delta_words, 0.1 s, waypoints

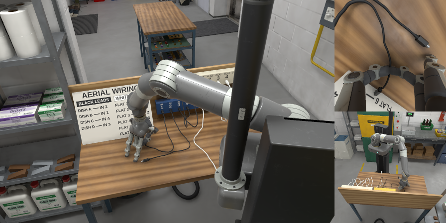R -165 925 964, 0 100 0, -58 0 -82, 0, tips 0 -11 157, 30 101 175, 0 6 159, -30 98 175. Base. Camera 944, -3 59 80, 100 4 0

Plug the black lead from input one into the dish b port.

R left 13 near 20 ccw 19 open 1t500512492i500507495m500480487r500499501 B500500500
